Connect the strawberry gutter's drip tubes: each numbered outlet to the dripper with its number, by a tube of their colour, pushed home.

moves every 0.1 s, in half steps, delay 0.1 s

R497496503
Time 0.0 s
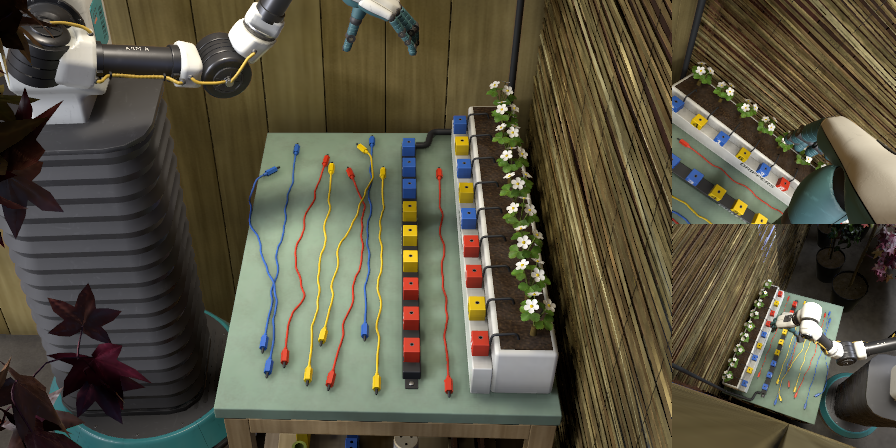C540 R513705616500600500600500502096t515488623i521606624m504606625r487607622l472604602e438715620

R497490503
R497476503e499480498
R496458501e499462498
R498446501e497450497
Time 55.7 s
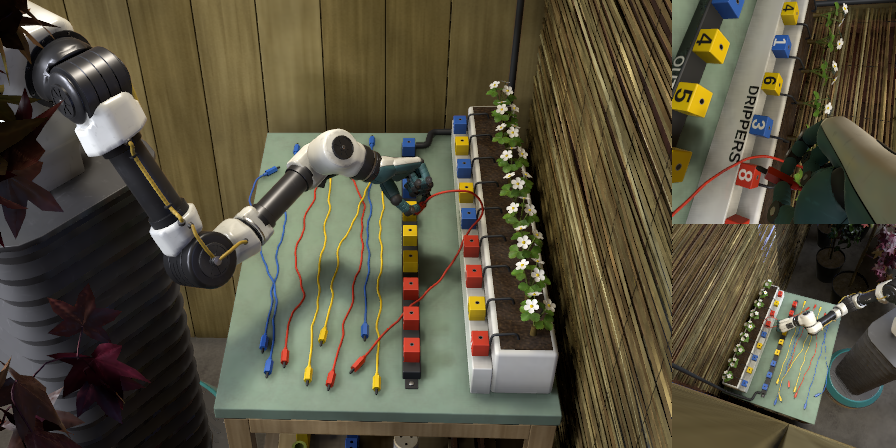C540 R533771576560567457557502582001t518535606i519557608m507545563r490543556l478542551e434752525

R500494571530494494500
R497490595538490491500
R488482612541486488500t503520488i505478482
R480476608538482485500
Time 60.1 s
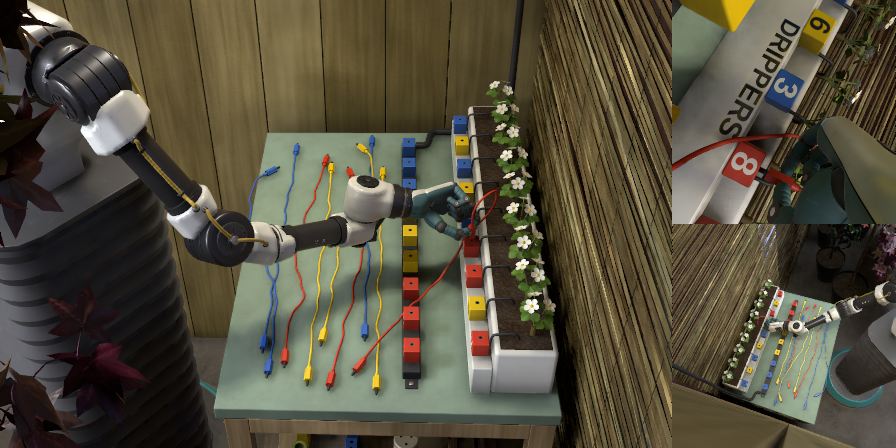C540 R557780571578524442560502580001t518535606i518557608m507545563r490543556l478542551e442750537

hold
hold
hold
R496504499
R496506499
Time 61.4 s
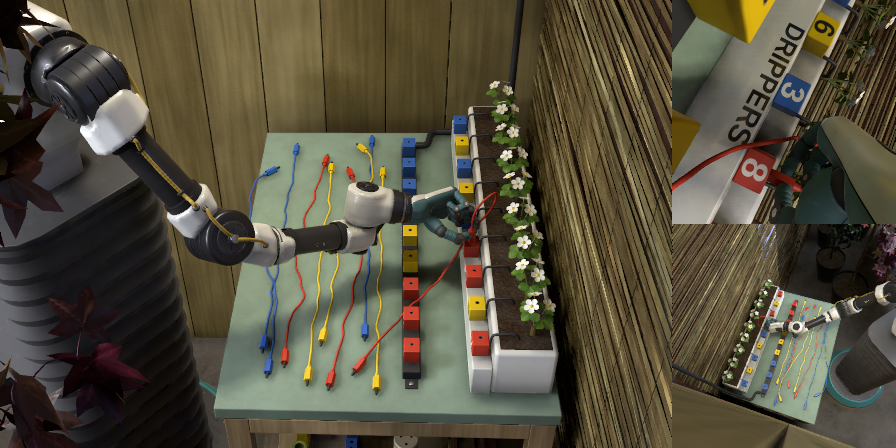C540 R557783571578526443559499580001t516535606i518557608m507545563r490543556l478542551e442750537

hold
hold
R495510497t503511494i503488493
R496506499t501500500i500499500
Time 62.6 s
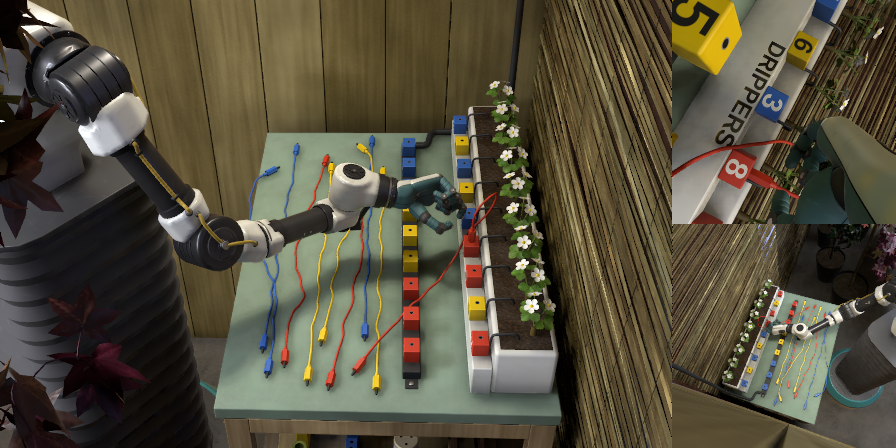C540 R547777574572528437564508577013t517527606i517567607m506543572r490541563l479539556e435754539

R435488460473522543500r500500502
R437498447471518551500r500500502
R441506439474514556500i500499500l500500502
R446508436476510556500
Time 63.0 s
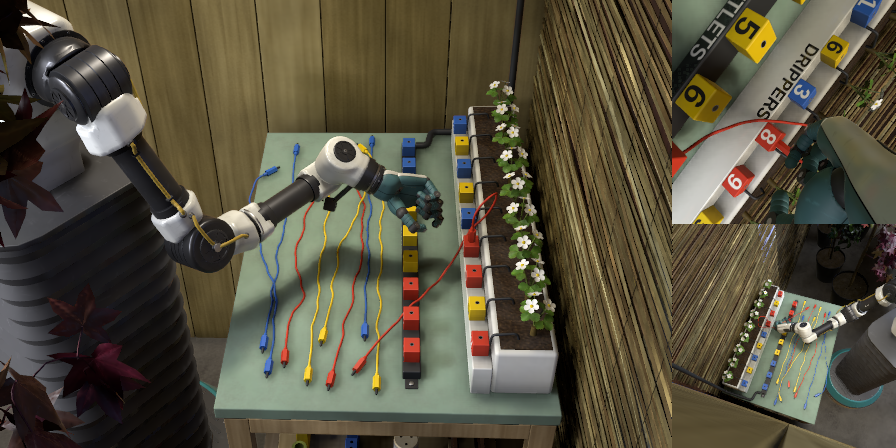C540 R534777565553536424564542564013t517527606i517567607m506544573r490540566l478539558e433755538

R450510437480506557500
R452510435482502560500
R456510436488496561500
R456512436492492560500
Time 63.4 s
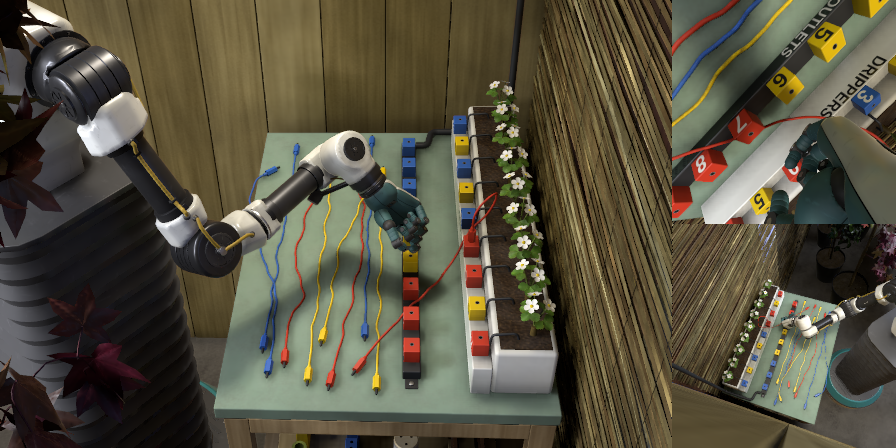C540 R524780552537545419540571558013t517527606i517567607m506544573r490540566l478539560e438751530

R458512436498488559500
R460512437503484558500
R462512437505482556500
R463512441508482553500
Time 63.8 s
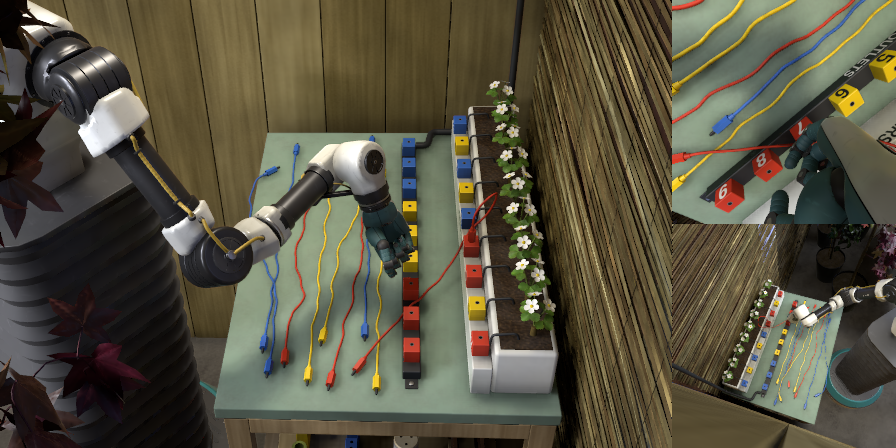C540 R515784540526557422503580560013t517527606i517567607m506544573r490540566l478539560e445742513

R472508456510486543500
R481502472509490528500
R491500486505496513500
hold
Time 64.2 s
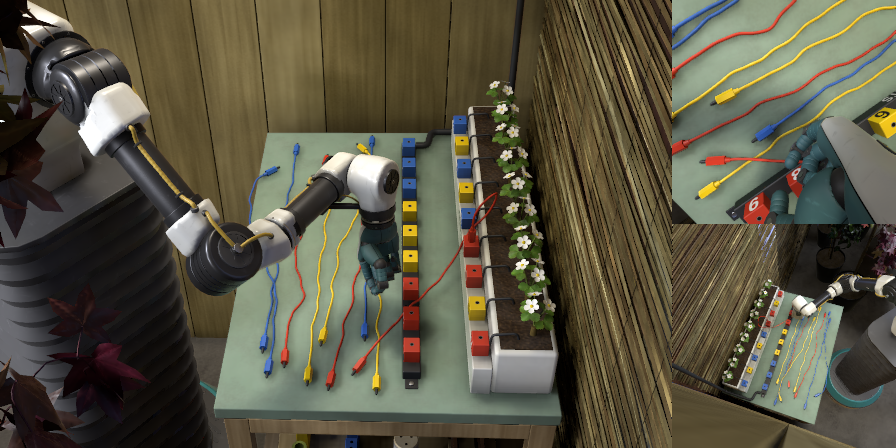C540 R510786533519566428481575563013t517527606i517567607m506544573r490540566l478539560e449731502

hold
R500496500500500500500
hold
hold
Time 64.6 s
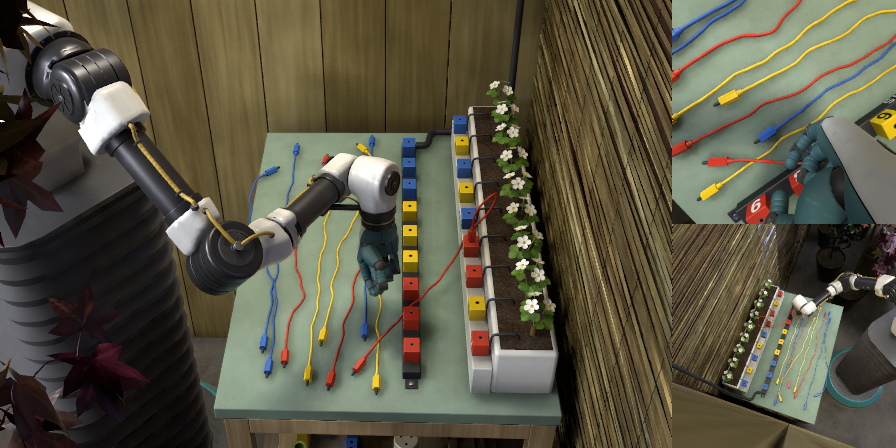C540 R510786533519566428481575564013t517527606i517567607m506544573r490540566l478539560e450730502

R500498502 B498498504
B491494516
B483488532
B475483546
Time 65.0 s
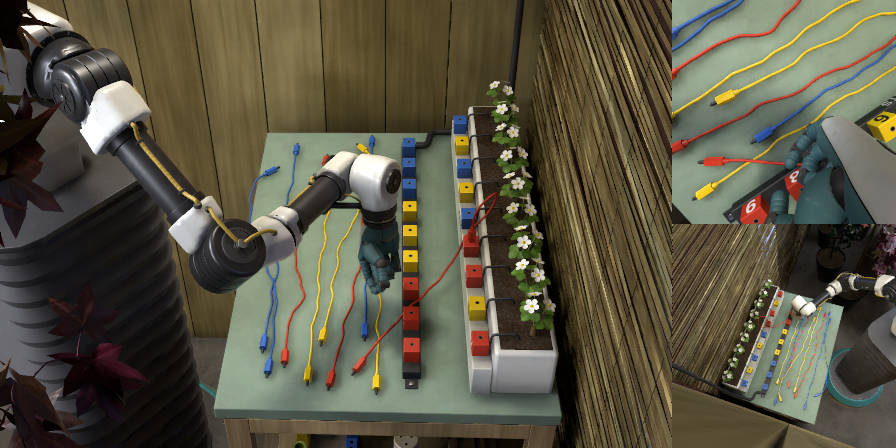C540 R512786537522566428478575562013t517527606i517567607m506544573r490540566l478539560e452731502

B471479553
B471479553
B476482545
B483488531
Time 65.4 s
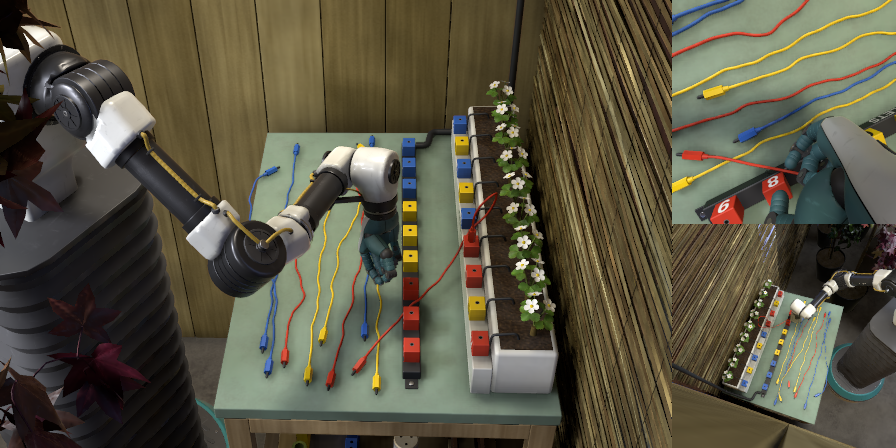C540 R514786542532567433469574559013t517527606i517567607m506544573r490540566l478539560e460731502

B492495515
hold
hold
hold
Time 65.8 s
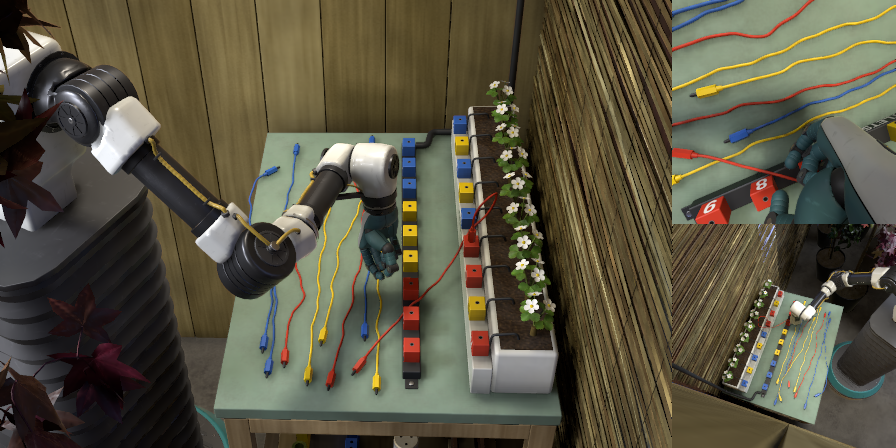C540 R514786546534566433468575558013t517527606i517567607m506544573r490540566l478539560e461731502

hold
hold
hold
hold
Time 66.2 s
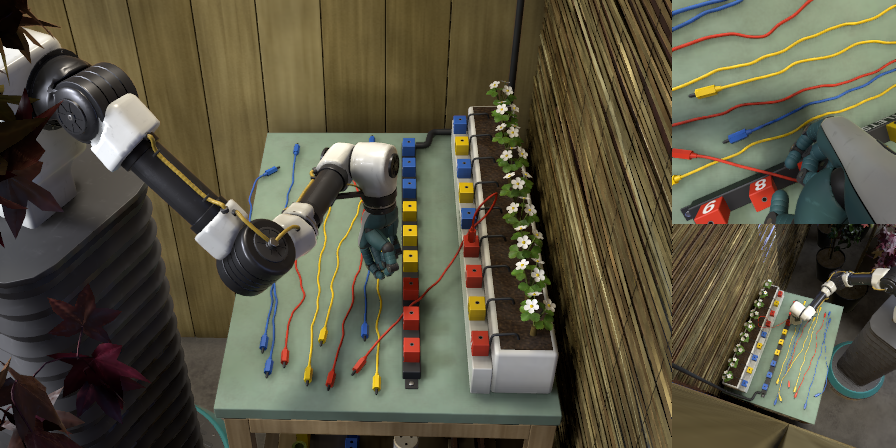C540 R515786545534566433468575558013t517527606i517567607m506544573r490540566l478539560e462731502

hold
R495502496499496508500
R492508488500490520500
R490514474503482534500
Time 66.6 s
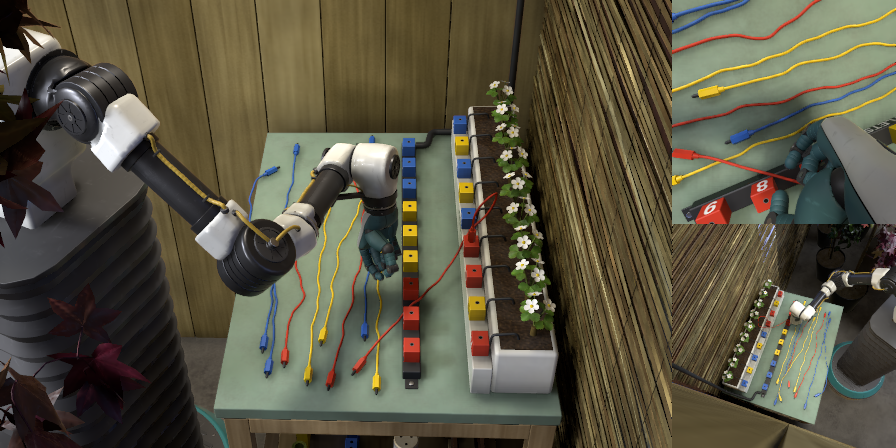C540 R514787544532568434462573557013t517527606i517567607m506544573r490540566l478539560e462730501

R486518461506476546500
R482518451512474553500
R478516445519476556500
R477514438527482553500
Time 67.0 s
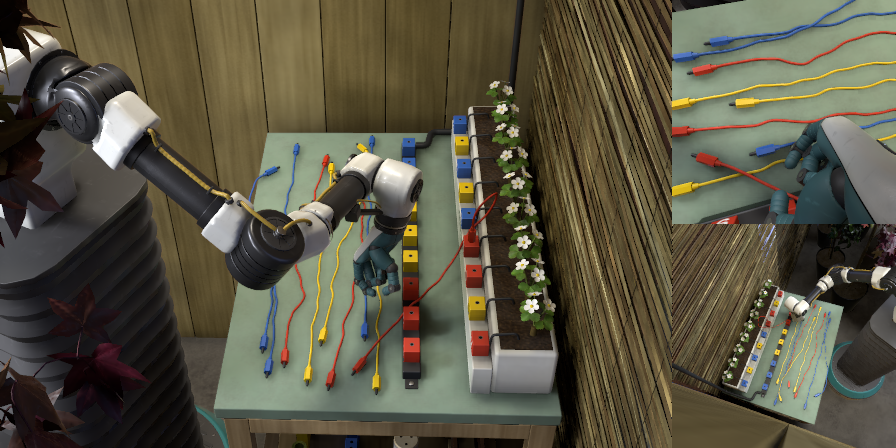C540 R510792535517581444431550552013t517527606i517567607m506544574r490540566l478539560e467721498

R476512435535486550500
R476510431545492542500
R477510433549498532500
R483508444544502519500
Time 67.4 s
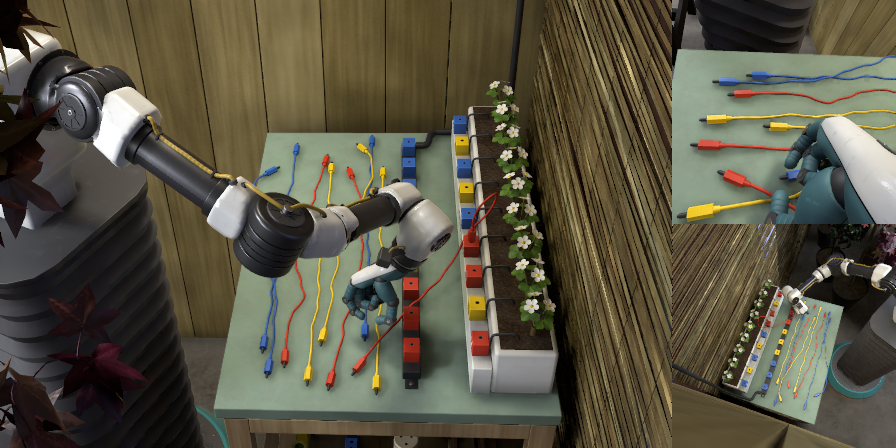C540 R506796523494595469418513555013t517527606i517567608m506544573r490540566l478539560e471708492

R486508463533504510500
R491502485518502504500
R493498497
hold
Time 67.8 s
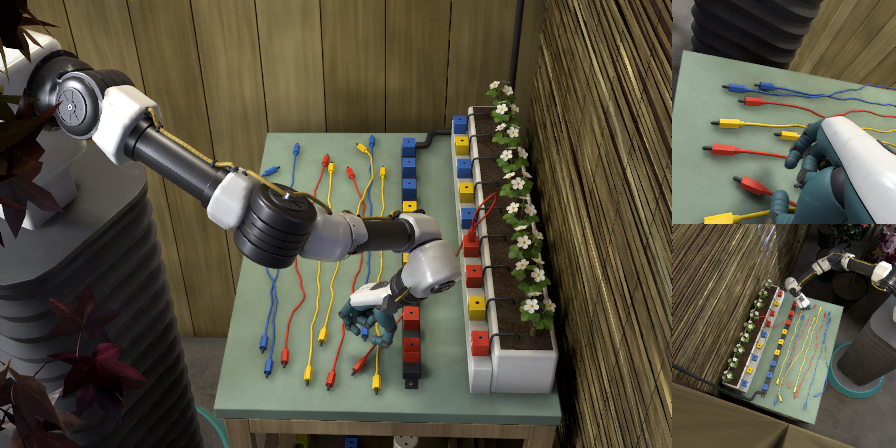C540 R504798518490598485418500558013t517527606i517567607m506544573r490540566l478539560e472704490

hold
R497496501
R496502498
R492514494499498502500
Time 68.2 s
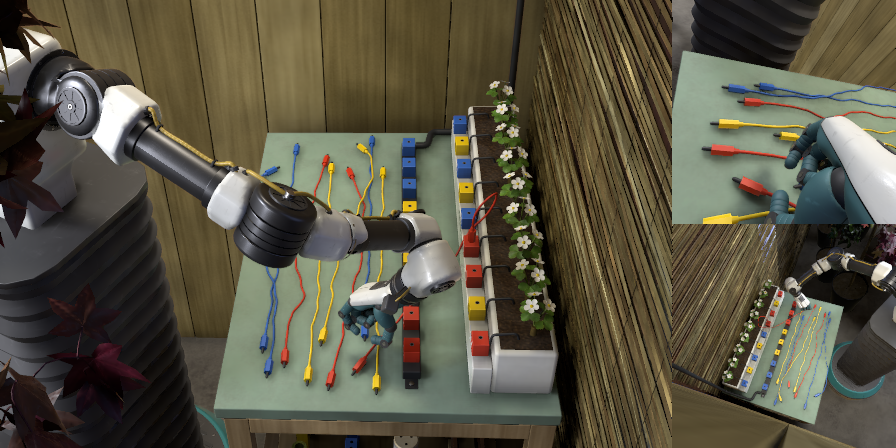C540 R504798518489598485418500558013t517527606i517567607m506544573r490540566l478539560e471704490

R487532490499494502500
R482548486500492500500
R484552487498492499500
R489544491
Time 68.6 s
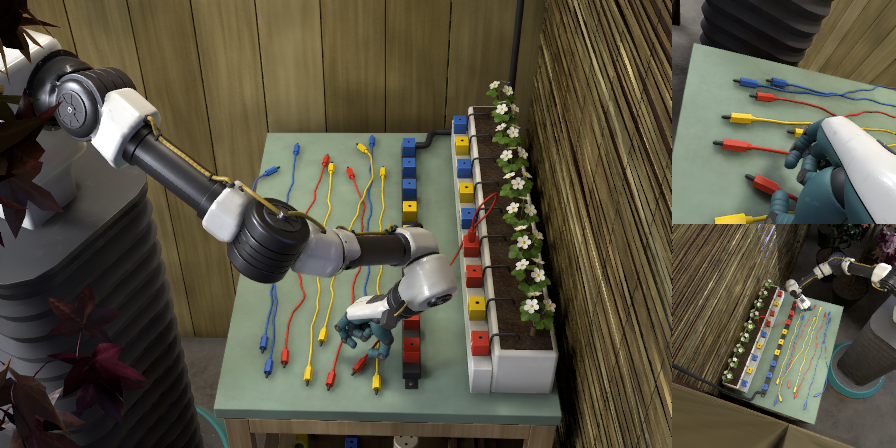C540 R502807515489598484416500554013t517527606i517567607m506544573r490540566l478539560e467715492

R494530499
R496518500500498500500
R497508503
R497502501
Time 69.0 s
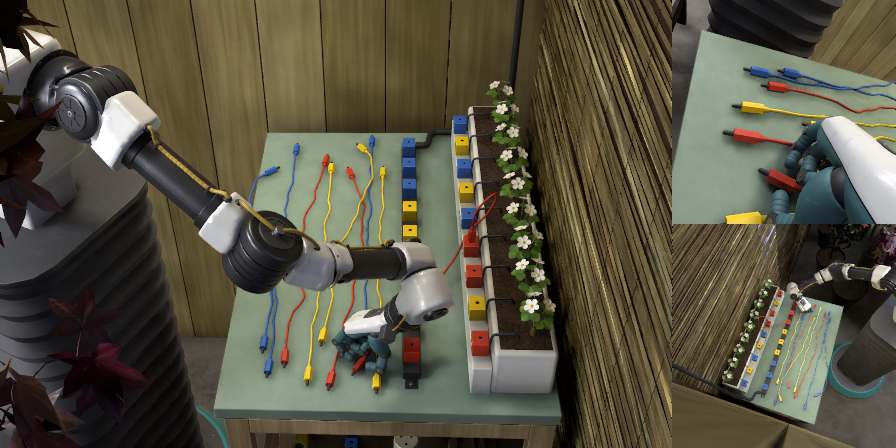C540 R501812515489598484415499553013t517527606i517567607m506544573r490540566l478539560e465721495

hold
R497496501
hold
hold
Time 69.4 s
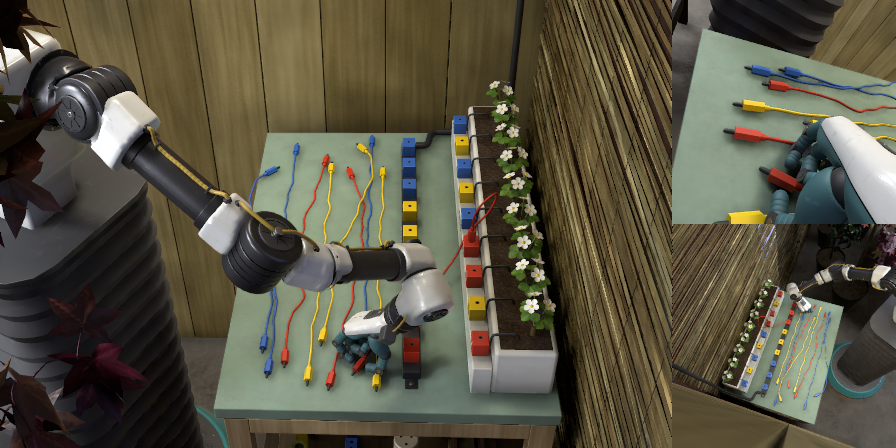C540 R501812515489598483415500553013t517527606i517567607m506544574r490540566l478539560e465722495

Rt500505500i500495500
hold
Ri500495500
Ri501495500
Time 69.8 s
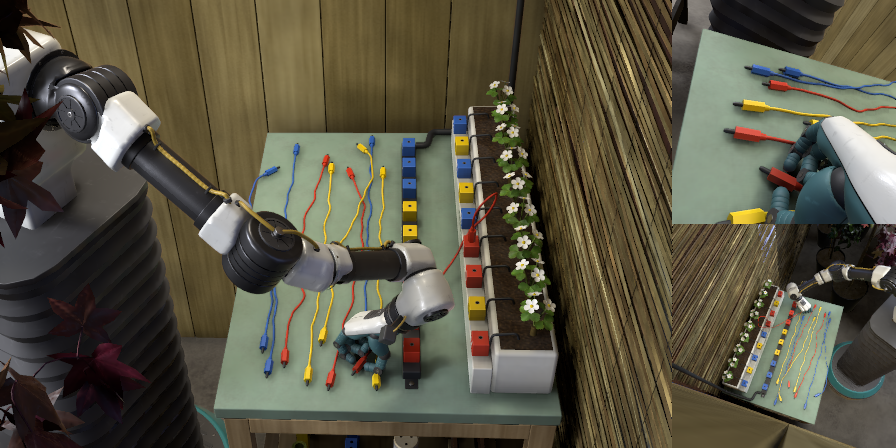C540 R501812515489598483415500553007t517531607i518562608m506544573r490540566l478539560e465722495

Rt500502500i501495500
Rt500502500i501495500
Rt500503500i500497500
Rt500503498i500495498r500500499
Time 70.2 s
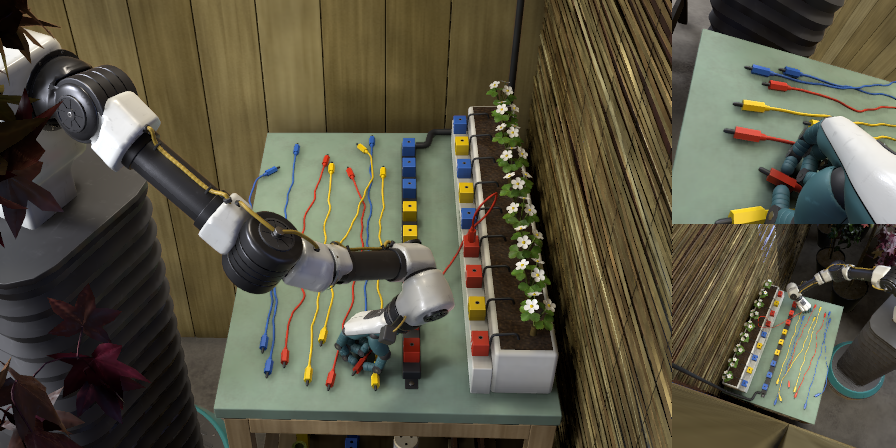C540 R501812515489598484415500553004t517533607i519558609m506544574r490540566l478539560e465722495

Rt501504497m500500499r500500498l501500499
R497492501m500500498l501500498
R497486501i501495498r500500498
R498476504
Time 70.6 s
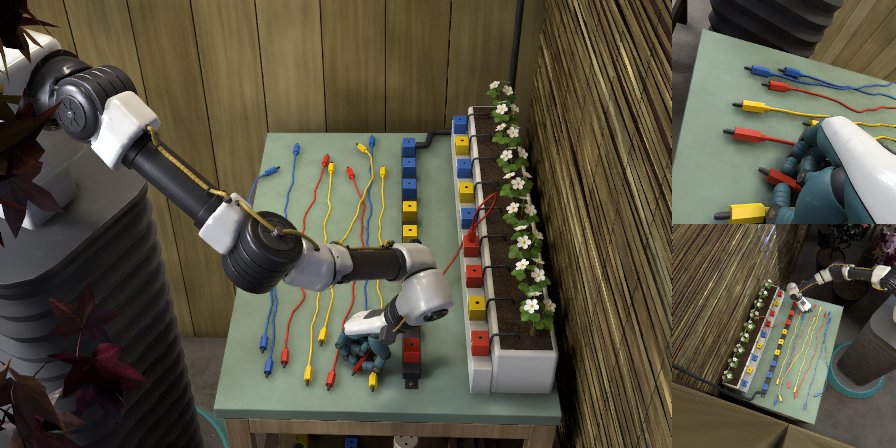C540 R501811515489598484415500553002t518534606i518557608m506544572r490540564l479539558e465721495

R500466504t500504499m500500499l500500499
R503450508t500505498i501494497r500500499
R504442511
R504446511t500507497i501493496m500500499r500501499l500501499
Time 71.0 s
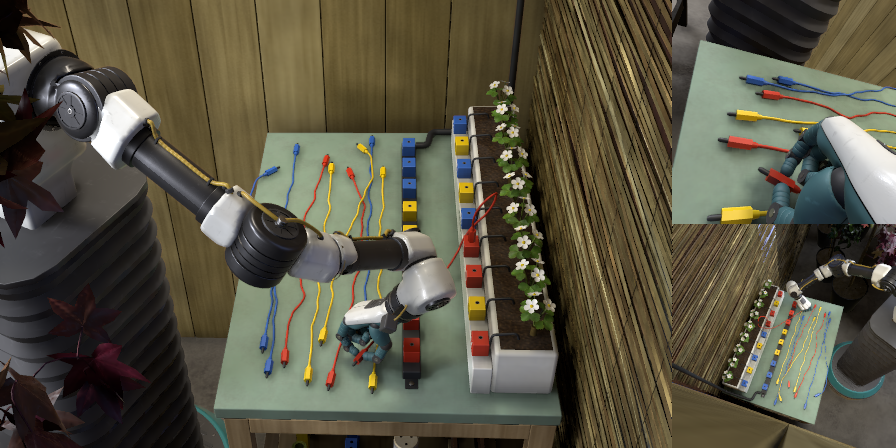C540 R502803516490598483415500553002t518534606i519557608m506544571r490540563l479539557e468712491

R502460510
R499478506t500508496i502492495m500500499r500501499
hold
R497494501t501510495i502490495m500500499r500500499l500500499
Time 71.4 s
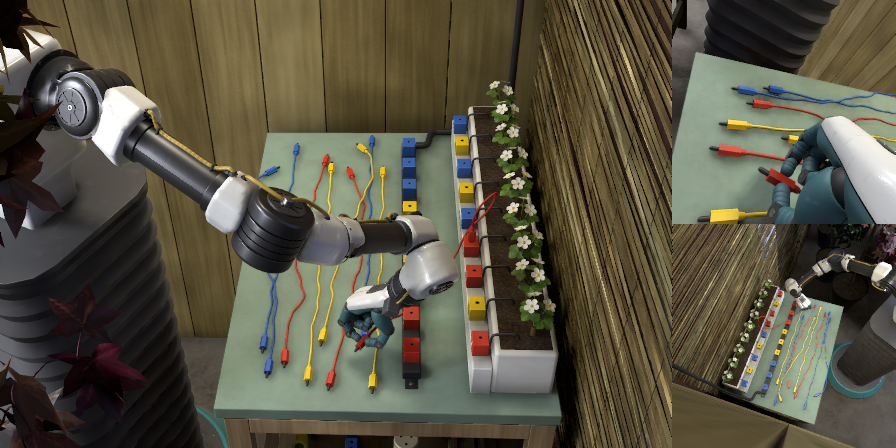C540 R502799517489598483415500553001t518534606i519557608m506544570r490541562l479540556e471706490

hold
hold
R496504498t501512494i502489493m500500499r499500499
R495516496
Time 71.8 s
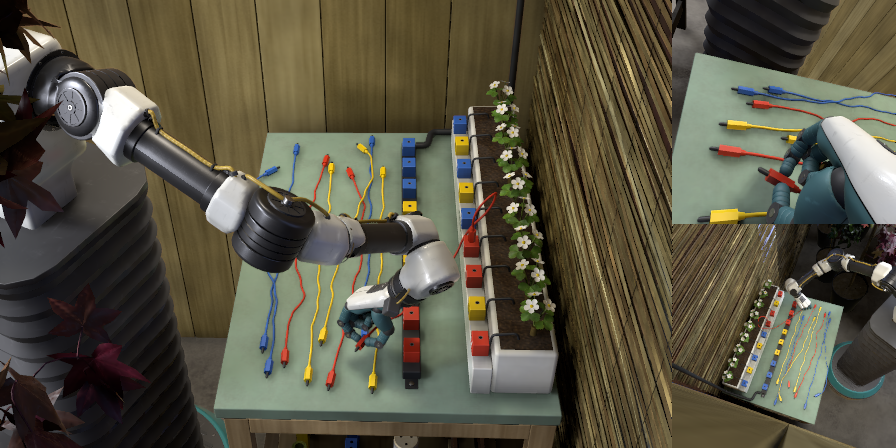C540 R503799517489598483415500553001t518534607i522556609m506544569r490541561l478540555e470707490

R492534492t501513493i499488492m500500499l500500499
R489546491501500498500t502514492m500500499r500501499
R490546493t503515491i497488492
R493540495
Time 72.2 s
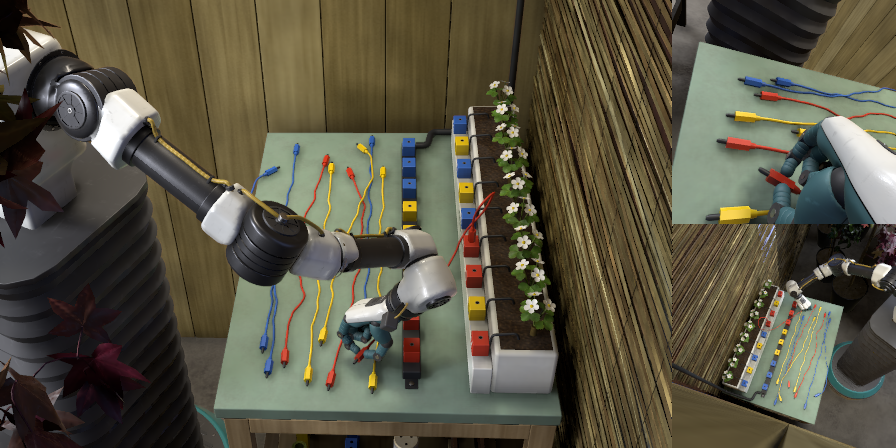C540 R501808515490598484415500553001t518534607i518556608m506544568r490542560l478540554e467716492

R496524498
R496514500t502516491i502486491m500501499r500500499l501500499
hold
R497498501498500499500t502518490i503484489m500500498r500500499
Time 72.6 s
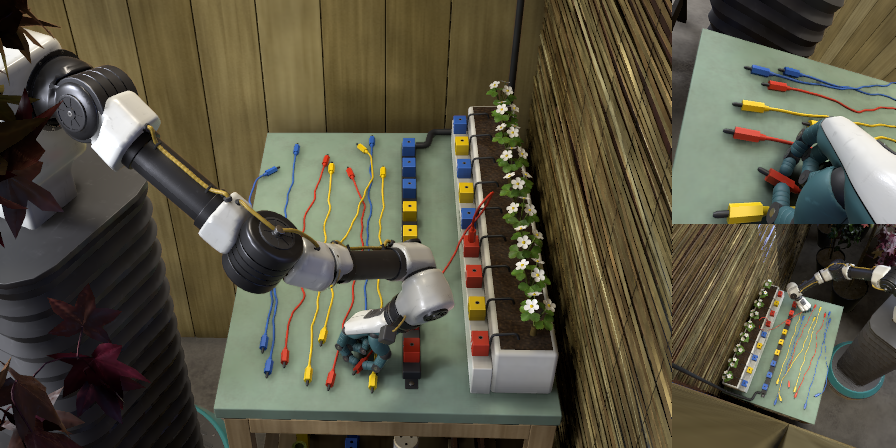C540 R501812515490598484415500553001t518534607i520556608m506544567r490542559l479540554e465721495

hold
Rt502519489i503483488r500500499l500501499
hold
Rt502520488i504482488r500501499
Rt502519488
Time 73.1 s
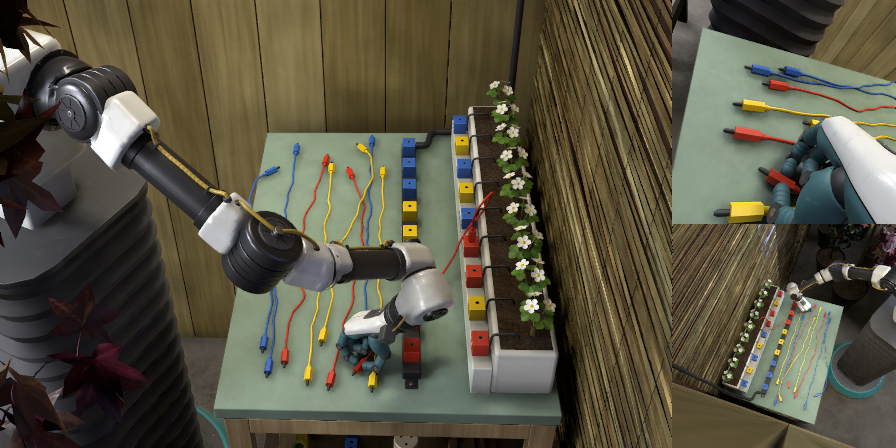C540 R501812515490598484415500553001t518534607i519556608m506544565r490542558l478541553e465721495

Rt501513493i502490493m500500502r500500502l501500502
Rt500502499i500502498m500498504r500500504l501498503
Rt500495500i499508499m500500507r500499505l501498506
Rt500494501i499509500
